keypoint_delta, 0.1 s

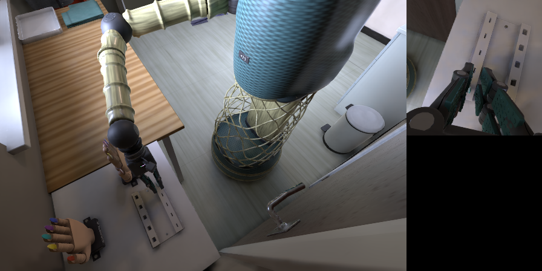R -190 687 210, 25 89 -38, -83 0 -55, 15. Base. Camera 759, -2 86 52, 100 2 0

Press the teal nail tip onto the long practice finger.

R500502500500501500499501500
